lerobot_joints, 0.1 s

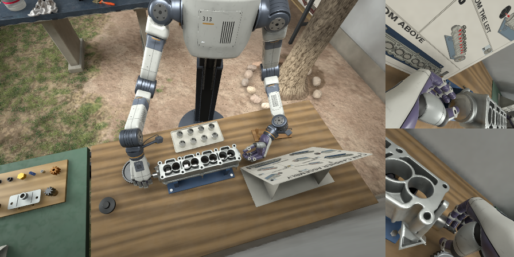R joints 23 18 -5 83 28 -70 -14, 626 -274 87, 0 0 -100, 96 28 0, 26, tips 16 26 125, 21 67 126, 4 67 125, -12 68 122, -27 70 110. L joints -9 16 4 96 77 -49 52, 498 171 94, 28 -96 0, -74 -21 64, 13, tips 15 -33 125, 21 -61 125, 4 -61 125, -12 -61 122, -28 -64 109. Torso joints 824. Base. Camera 854 -76 950, -49 -1 -87, -4 100 1
{"right_j1.pos": 23.4, "right_j2.pos": 17.6, "right_j3.pos": -4.8, "right_j4.pos": 83.3, "right_j5.pos": 27.6, "right_j6.pos": -69.8, "right_j7.pos": -14.1, "right_grip.pos": 27, "right_thumb_x.pos": 15.5, "right_thumb_y.pos": 26.3, "right_thumb_z.pos": 124.8, "right_index_x.pos": 20.8, "right_index_y.pos": 67.3, "right_index_z.pos": 125.5, "right_middle_x.pos": 3.9, "right_middle_y.pos": 66.9, "right_middle_z.pos": 125.1, "right_ring_x.pos": -12.4, "right_ring_y.pos": 67.9, "right_ring_z.pos": 121.9, "right_little_x.pos": -27.5, "right_little_y.pos": 70.0, "right_little_z.pos": 109.6, "left_j1.pos": -9.0, "left_j2.pos": 15.8, "left_j3.pos": 3.5, "left_j4.pos": 96.4, "left_j5.pos": 77.4, "left_j6.pos": -48.7, "left_j7.pos": 52.3, "left_grip.pos": 14, "left_thumb_x.pos": 15.4, "left_thumb_y.pos": -32.7, "left_thumb_z.pos": 124.6, "left_index_x.pos": 20.6, "left_index_y.pos": -60.7, "left_index_z.pos": 125.4, "left_middle_x.pos": 4.0, "left_middle_y.pos": -61.2, "left_middle_z.pos": 125.1, "left_ring_x.pos": -12.3, "left_ring_y.pos": -61.5, "left_ring_z.pos": 122.0, "left_little_x.pos": -27.7, "left_little_y.pos": -63.5, "left_little_z.pos": 109.2, "t1.pos": 824.2, "forward.pos": 0.0, "left.pos": 0.0, "turn_left.pos": 0.0}

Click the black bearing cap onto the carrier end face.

{"right_j1.pos": 23.2, "right_j2.pos": 19.3, "right_j3.pos": -3.1, "right_j4.pos": 86.3, "right_j5.pos": 29.6, "right_j6.pos": -71.7, "right_j7.pos": -14.3, "right_grip.pos": 27, "right_thumb_x.pos": 15.4, "right_thumb_y.pos": 26.4, "right_thumb_z.pos": 124.8, "right_index_x.pos": 20.9, "right_index_y.pos": 67.2, "right_index_z.pos": 125.5, "right_middle_x.pos": 3.9, "right_middle_y.pos": 66.9, "right_middle_z.pos": 125.1, "right_ring_x.pos": -12.4, "right_ring_y.pos": 68.2, "right_ring_z.pos": 121.8, "right_little_x.pos": -27.5, "right_little_y.pos": 70.2, "right_little_z.pos": 109.6, "left_j1.pos": -10.5, "left_j2.pos": 18.1, "left_j3.pos": 4.7, "left_j4.pos": 100.4, "left_j5.pos": 76.0, "left_j6.pos": -49.4, "left_j7.pos": 54.3, "left_grip.pos": 49, "left_thumb_x.pos": 15.4, "left_thumb_y.pos": -14.8, "left_thumb_z.pos": 124.5, "left_index_x.pos": 20.6, "left_index_y.pos": -79.2, "left_index_z.pos": 125.4, "left_middle_x.pos": 4.0, "left_middle_y.pos": -79.1, "left_middle_z.pos": 125.1, "left_ring_x.pos": -12.3, "left_ring_y.pos": -76.3, "left_ring_z.pos": 122.0, "left_little_x.pos": -28.7, "left_little_y.pos": -80.0, "left_little_z.pos": 109.2, "t1.pos": 824.3, "forward.pos": 0.0, "left.pos": 0.0, "turn_left.pos": 0.0}
